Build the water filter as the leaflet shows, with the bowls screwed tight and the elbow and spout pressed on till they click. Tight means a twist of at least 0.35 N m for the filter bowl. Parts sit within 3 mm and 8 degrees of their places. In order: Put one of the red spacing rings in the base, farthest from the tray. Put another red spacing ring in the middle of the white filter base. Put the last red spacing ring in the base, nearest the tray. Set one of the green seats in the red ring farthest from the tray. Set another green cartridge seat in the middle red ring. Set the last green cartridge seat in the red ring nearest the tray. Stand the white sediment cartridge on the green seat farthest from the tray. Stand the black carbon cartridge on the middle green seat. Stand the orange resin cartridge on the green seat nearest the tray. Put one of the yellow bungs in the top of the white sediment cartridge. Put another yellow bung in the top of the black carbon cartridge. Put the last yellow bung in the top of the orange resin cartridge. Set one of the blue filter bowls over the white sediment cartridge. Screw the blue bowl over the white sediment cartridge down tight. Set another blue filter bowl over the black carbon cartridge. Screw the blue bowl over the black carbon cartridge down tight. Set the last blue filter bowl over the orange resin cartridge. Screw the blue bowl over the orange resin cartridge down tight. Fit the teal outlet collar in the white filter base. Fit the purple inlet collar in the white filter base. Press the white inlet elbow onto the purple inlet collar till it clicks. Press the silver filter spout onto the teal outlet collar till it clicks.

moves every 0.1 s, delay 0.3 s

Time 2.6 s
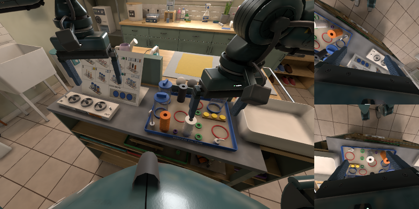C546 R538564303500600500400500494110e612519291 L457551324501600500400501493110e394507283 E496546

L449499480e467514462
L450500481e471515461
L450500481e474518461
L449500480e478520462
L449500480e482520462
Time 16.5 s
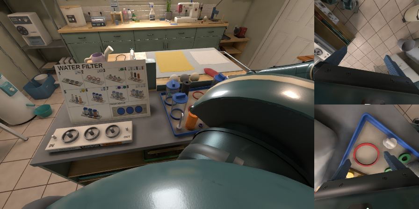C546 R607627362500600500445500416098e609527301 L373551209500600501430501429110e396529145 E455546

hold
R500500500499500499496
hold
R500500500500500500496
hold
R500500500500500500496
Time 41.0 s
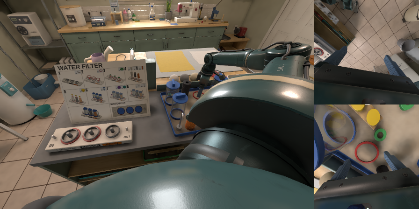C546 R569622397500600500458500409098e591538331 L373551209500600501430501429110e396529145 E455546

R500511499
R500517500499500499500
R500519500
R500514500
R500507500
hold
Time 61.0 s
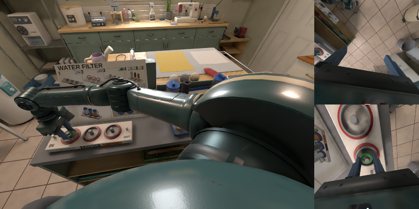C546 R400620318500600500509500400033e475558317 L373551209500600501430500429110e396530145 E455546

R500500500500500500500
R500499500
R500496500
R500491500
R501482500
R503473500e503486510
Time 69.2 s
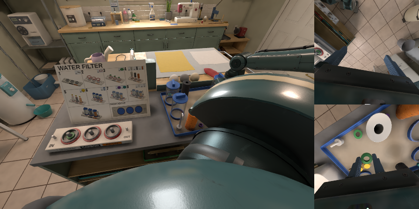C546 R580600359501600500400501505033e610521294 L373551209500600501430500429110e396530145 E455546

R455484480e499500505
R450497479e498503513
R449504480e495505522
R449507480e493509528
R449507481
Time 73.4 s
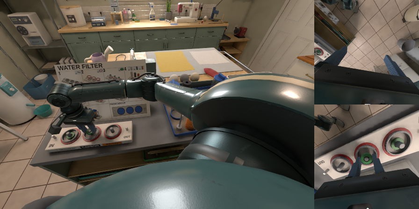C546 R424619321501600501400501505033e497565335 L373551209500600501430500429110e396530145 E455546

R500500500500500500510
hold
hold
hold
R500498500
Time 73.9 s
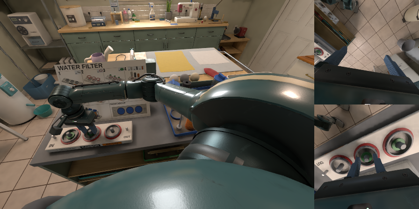C546 R424620321501600501400501505041e497565335 L373551209500600501430500429110e396530145 E455546

R500494500
R500486500
R501478500
R508470501
R519464502499502500500
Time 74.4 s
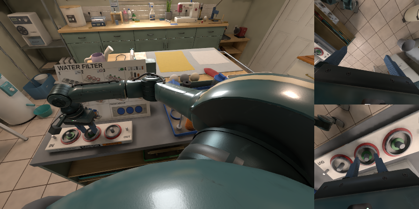C546 R424618321501600501400501505043e497565335 L373551209500600501430500429110e396530145 E455546

R532468504498504500497
R544480506498505500500e538496520
R551490507498506500500e547497520
R552494507498506500500e551491519
R552495507498506500500e552490515
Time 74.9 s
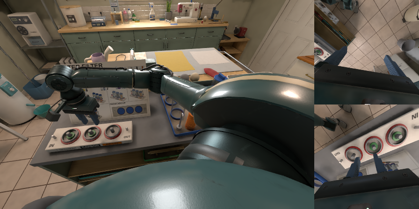C546 R436601323500600499400500510040e508560343 L373551209500600501430501429110e396530145 E455546

R553496506498506499500e552494510
R554496506498506499500e553496505
R553496507498506500500e555493501
R552495507498506500500
R552495507498506500500
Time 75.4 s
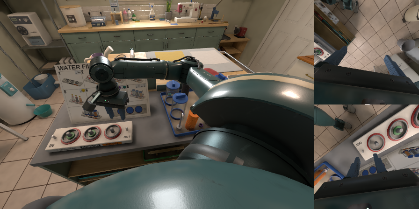C546 R462598326499600497402500520040e530557349 L373551209500600501430501429110e396530145 E455546

R552495507498506500500
R552495507498506500500
R552495507498506500500
R552495507498506500500
R552495507498507500500
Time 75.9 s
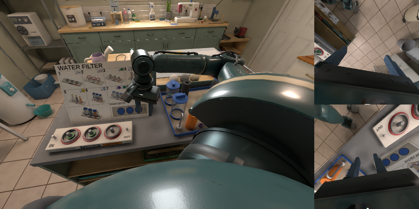C546 R490595330498600494405500531040e562551347 L373551209500600501430501429110e396530145 E455546

R551494507498507501500
R551494507498506501500
R551495507499506500500
R551495507499506500500
R552494508498506501500
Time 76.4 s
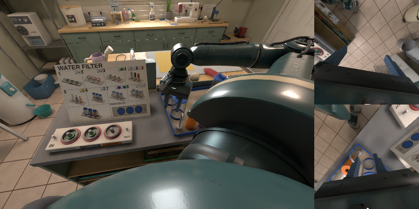C546 R518592334496599491409500542040e593535329 L373551209500600501430501429110e396530145 E455546

R552494508498506501500
R551495508499506501500e513487456
R551495508499506501500e510493461
R552495507499506500500e507494465
R553495507499506500500e504495471
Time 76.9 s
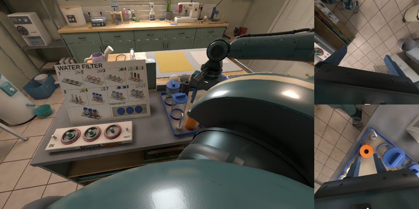C546 R546589338493599489414500552040e607518302 L373551209500600501430501429110e396530145 E455546

R552495507499506501500e502497477
R549502507499506501500e502500484
R545514507499505500500e502504493
R533529506499503500500
R516543503
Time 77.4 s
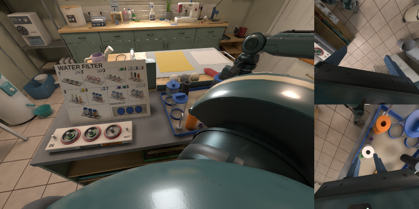C546 R574587343489599488421499561040e611515283 L373551209500600501430501429110e396530145 E455546

R504551501500501499500
R500552501
R500547501
R500537501e500513514
R499524500
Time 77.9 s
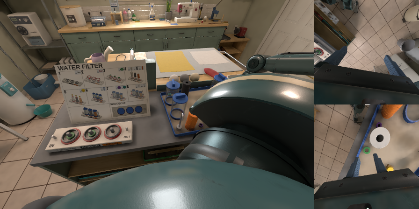C546 R586607344489598486423500564040e612520285 L373551209500600501430501429110e396530145 E455546

R500510500
hold
hold
R500505499
R500511499499500499500
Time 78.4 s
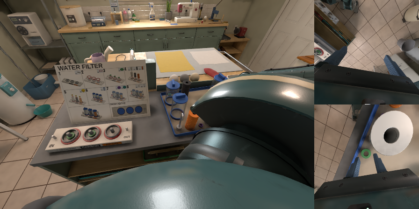C546 R586621344489598487423500564040e612525292 L373551209500600501430501429110e396530145 E455546

R500517500
R500519501
R500513501
R500506500
hold
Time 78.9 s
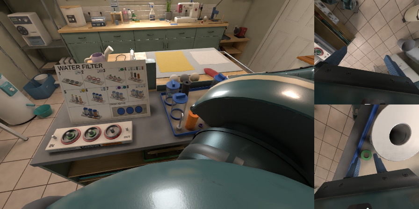C546 R586627344490598486423501564040e611526295 L373551209500600501430501429110e396530145 E455546

hold
R500501500500500500496
hold
R500501500500500500496
R500501500500500500496
hold
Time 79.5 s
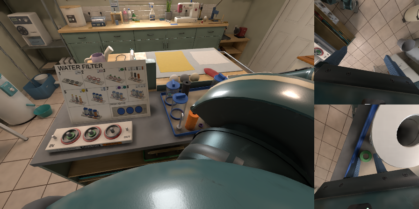C546 R586629344490598486423501564036e611527297 L373551209500600501430501429110e396530145 E455546

R500501500500500501496
hold
R499501500500500500496
R499501500500500500505
hold
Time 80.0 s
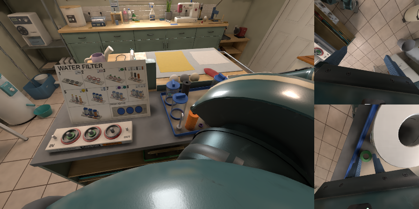C546 R586629344490598486423501564033e611527297 L373551209500600501430501429110e396530145 E455546

hold
R500489500
R500475500
R500461500e503488480
R499452499e503488476
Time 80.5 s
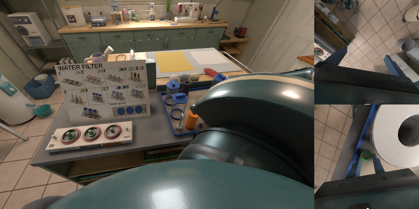C546 R586629344490598486423501564033e611527297 L373551209500600501430500429110e396530145 E455546

R497448499
R493448498500499500500
R483452497500498501500
R472459496499497501500
R461471495499496500500e499497504
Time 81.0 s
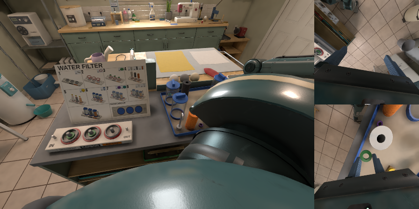C546 R585605344490599486424501565033e612521287 L373551209500600501430500429110e396530145 E455546

R453483494499495500500
R449493494500494500500
R448500493500494500500
R448503493500494501500
R447503493499494501500
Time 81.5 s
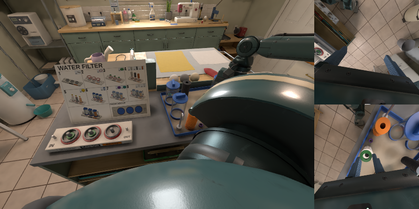C546 R566589342491599485419501559033e611517286 L373551209500600501430500429110e396530145 E455546

R448503494500495500500e488515542
R448503494500495500500e486521544
R448503493500494501500
R448503493500494501500
R449503493500494500500
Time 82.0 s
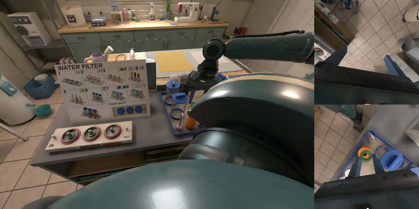C546 R538590338493599485413501550033e606521305 L373551209500600501430500429110e396530145 E455546

R448503493500494500500
R448503493500494500500
R449503493500495500500
R448503494500495500500
R448503494500494500500e444524526
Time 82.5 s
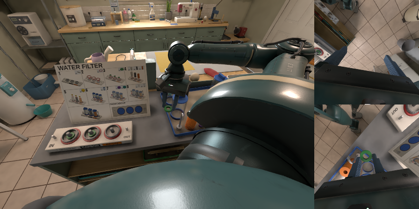C546 R510592334494599484408501540033e590536331 L373551209500600501430500429110e396530145 E455546

R448503493500494500500e443518521
R448503493501494501500
R448503493501494501500
R449504494500494501500
R450510494500495500500
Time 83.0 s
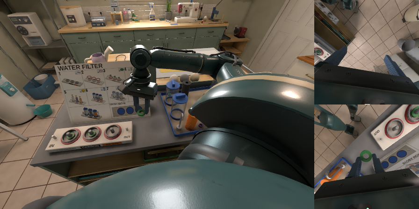C546 R481594330496598483405502530033e560551347 L373551209500600501430500429110e396529145 E455546

R453516494501495500500
R459527495501496501500
R468536497500497501500
R481536498500498501500
R492530500
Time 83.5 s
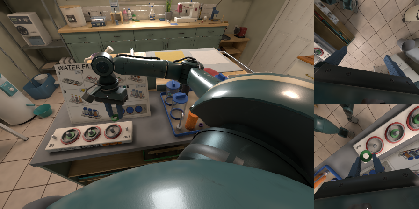C546 R455599326498599484402501520033e531558349 L373551209500600501430500429110e396530145 E455546

R498518500
hold
hold
hold
hold
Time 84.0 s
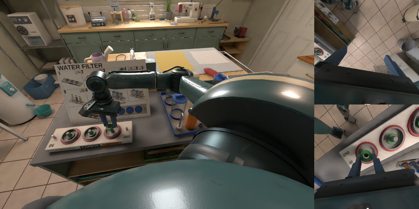C546 R447614325498599484402500518033e523565346 L373551209500600501430500429110e396530145 E455546

hold
R500503501
R500506502500500499500
R500507502
R500507501
R500509500
R500510500
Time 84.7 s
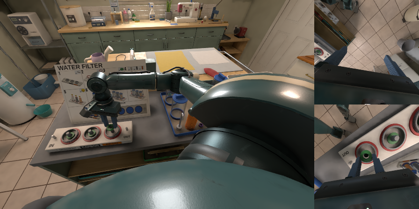C546 R447615326498599483402501518033e523565346 L373551209500600501430500429110e396530145 E455546

R500507500
hold
hold
hold
R500499500499500500510
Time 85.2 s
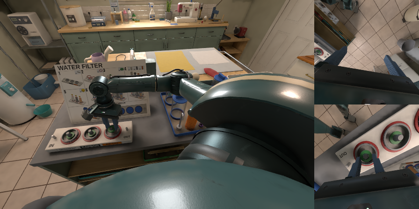C546 R447619326498599484402501518033e523567345 L373551209500600501430500429110e396530145 E455546

R500499500500500500509
R500500500500500500500
hold
R500498500
R500494500e499494502
R500487500
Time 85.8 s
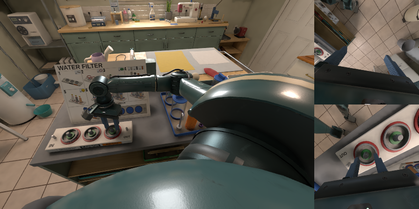C546 R447619326498599483402501518042e523567345 L373551209500600501430500429110e396530145 E455546

R501478500
R506467501
R513457501
R524457502501500500524
R536465504502499499500
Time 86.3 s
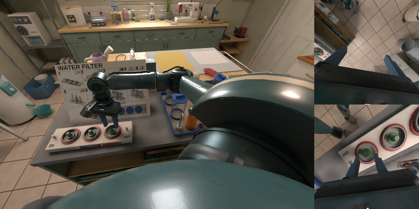C546 R448614326498599483402501518042e523564346 L373551209500600501430500429110e396530145 E455546

R546476506
R551486507501500500500
R554494507502500499500
R554498506502500499500
R554499506502500499500
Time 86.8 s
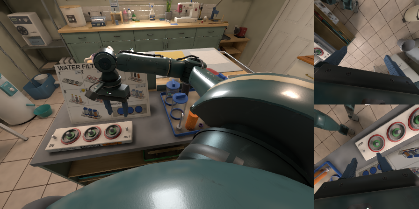C546 R465593329498599486402501517066e542555350 L373551209500600501430501429110e396530145 E455546

R555500507502500499500
R554499507
R554499507502500499500
R554499507
R553499506502500500500
